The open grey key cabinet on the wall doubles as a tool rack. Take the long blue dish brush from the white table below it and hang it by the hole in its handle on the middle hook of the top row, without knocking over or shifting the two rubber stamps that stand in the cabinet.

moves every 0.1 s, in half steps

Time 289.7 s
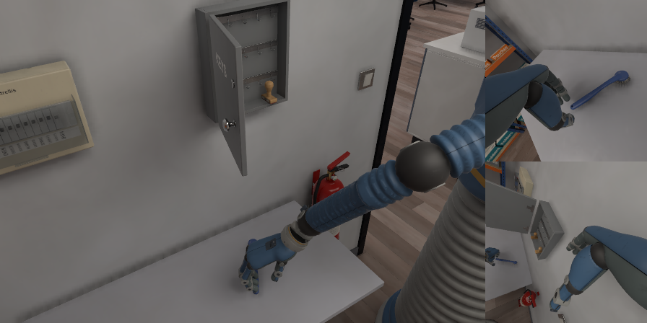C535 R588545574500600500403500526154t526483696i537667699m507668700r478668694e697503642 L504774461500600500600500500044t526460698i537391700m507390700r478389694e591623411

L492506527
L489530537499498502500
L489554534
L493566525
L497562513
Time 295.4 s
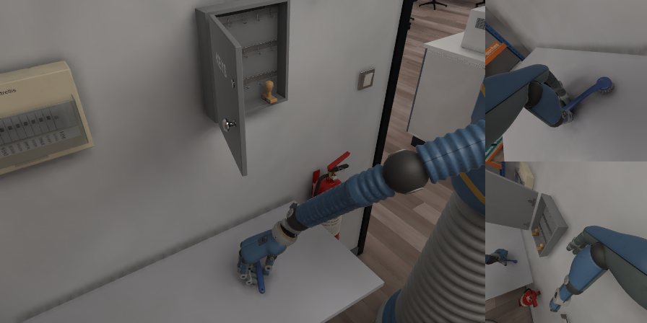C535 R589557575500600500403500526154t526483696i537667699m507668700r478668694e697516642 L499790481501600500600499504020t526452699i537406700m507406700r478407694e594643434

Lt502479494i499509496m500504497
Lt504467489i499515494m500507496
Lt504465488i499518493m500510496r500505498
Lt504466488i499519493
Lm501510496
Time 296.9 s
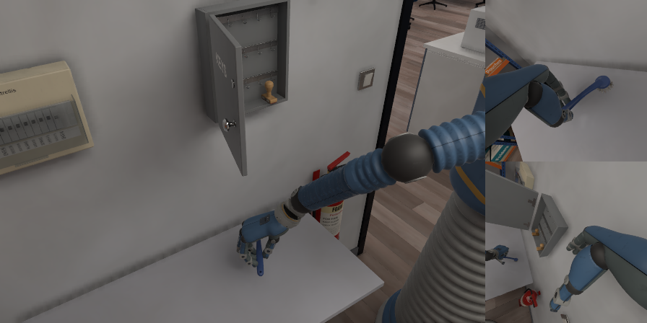C535 R589557574500600500403500526154t526483696i537667699m507668700r478668694e697516642 L500764483498600499599502489017t526449698i536406700m507406699r478412693e585620418

L531370519488548496500
L532376520487548497500
L532384520486548499500
L532392520484548501500t502467489i500520493e492394507
L531396519483548502500
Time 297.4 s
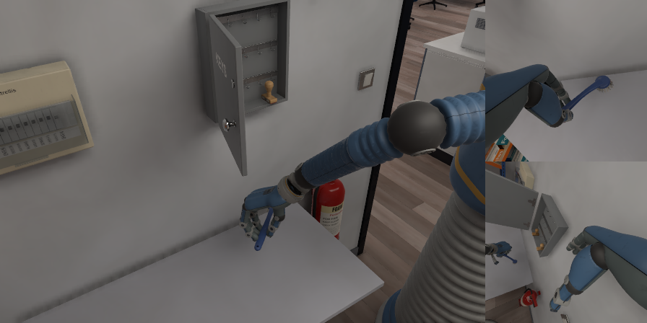C535 R588557574500600500403500526154t526483696i537667699m507668700r478668694e697515642 L505740487494599491590501457017t526449698i536406700m507406699r478412693e582596411

L531402519485546503500
L531404519486546505500
L531406519486548505500
L531408516485548506500e507404533
L531408516487548507500
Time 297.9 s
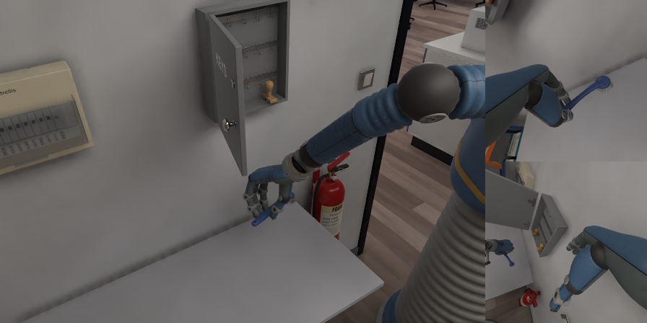C535 R588557574500600500403500526154t526483696i537667699m507668700r478668694e697515642 L510720491484597484571500429017t526449698i537406700m507406699r478412693e584576410

L531412516488546509500
L529412515488546509500
L527414514489546511500
L527414514489546511500
L526416512490546513500
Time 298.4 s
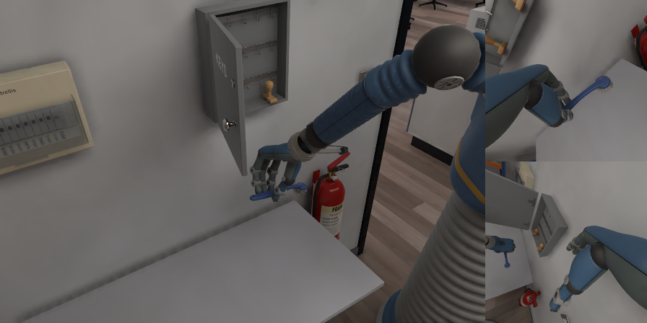C535 R589557574500600500403500526154t526483696i537667699m507668700r478668694e697515642 L514702495470594484544499410017t526449698i537406700m507406699r478412693e587560409

L526416512493546512500
L524416511493546512500
L523414510495546514500
L521414509493546515500
L521412509495546516500
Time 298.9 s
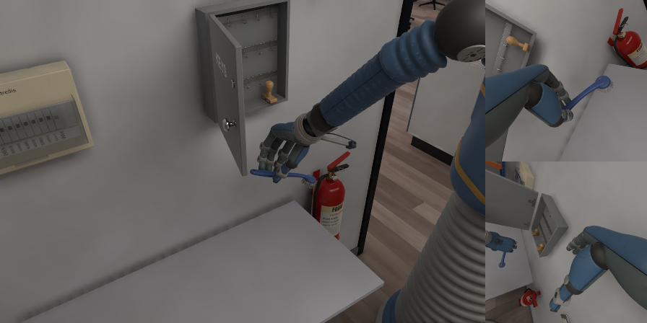C535 R589557574500600500403500526154t526483696i537667699m507668700r478668694e697516642 L517685498456589492512498401017t526449698i537406700m507406699r478412693e593546406

L519412508498546516500
L517412508499546517500
L517412508501546516500t501467488m500511495r501502500e520470480
L515410507501546516500e520472480
L514406508502546517500e520476480
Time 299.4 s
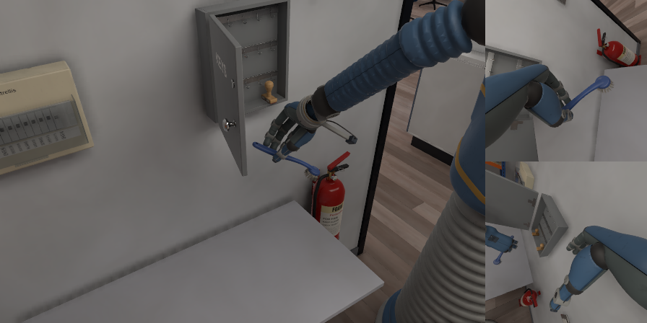C535 R589557574500600500403500526154t526483696i537667699m507668700r478668694e697515642 L520668501444583509479496402017t526449698i537406700m507406699r478412693e599538399

L512404507505546516500e518482476
L511402509505546516500e514490475
L510400510506546518500e511494476
L507396511508546516500e509500479
L506392512509546517500e505504484
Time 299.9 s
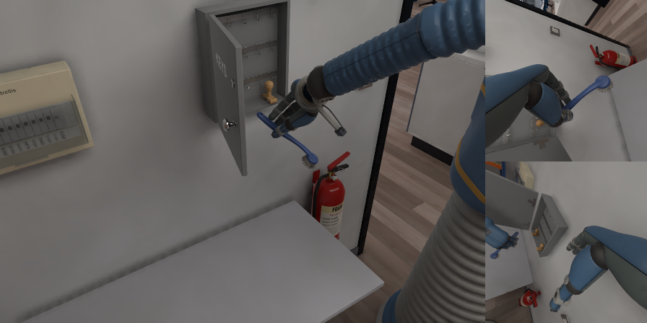C535 R589557574500600500403500526154t526483696i537667699m507668700r478668694e697515642 L521648504441574531449495414017t526449698i537406700m506406699r479412693e604535391

L503386515511546516500
L502382520512544517500
L498374526513544515500
L495368532515542514500
L491364538515536514500e481506534
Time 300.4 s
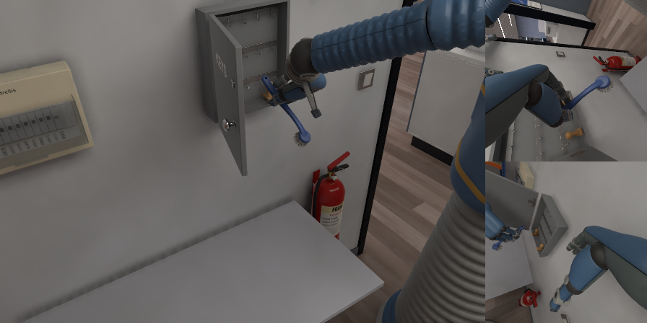C535 R588557574500600500403500526154t526483696i537667699m507668700r478668694e697516642 L521624509447564555425495434017t526449698i537406700m506406699r479412693e605536387

L488366549513526513500
L482368559511514511500
L478372571511506509500
L473388578
L469410579t500468489i499521492m501511495r500502499
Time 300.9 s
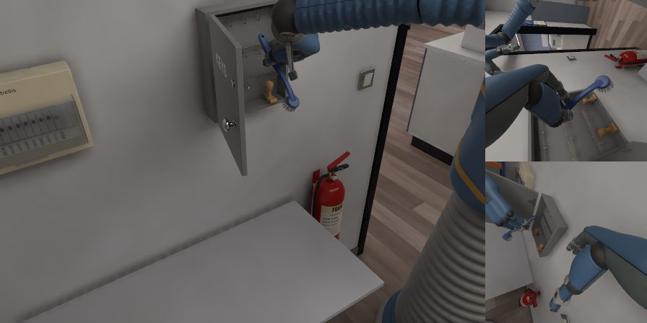C535 R588557574500600500403500526154t526483696i537667699m507668700r478668694e697515642 L517598522451557566417495444017t526449698i537406700m506406699r479412693e603533396

L469436572
L473458560502498504500
L481476541
L493486522
hold
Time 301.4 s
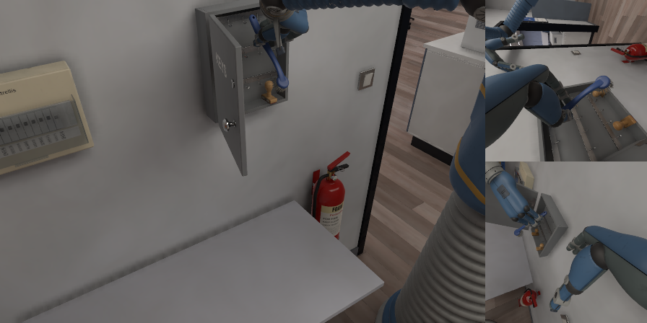C535 R588557575500600500403500526154t526483696i537667699m507668700r478668694e697515642 L511590534451556566418494444017t525449698i536406700m507406699r478412693e601532409

R505496494
hold
hold
hold
hold
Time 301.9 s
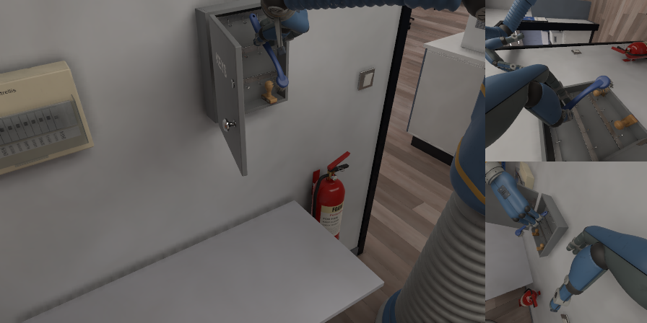C535 R589557574500600500403500526154t526483696i537667699m507668700r478668694e697515642 L511589534450555567418494443017t525449698i536406700m507406699r478412693e601532408

hold
L505496496
L505494496
hold
R504496498
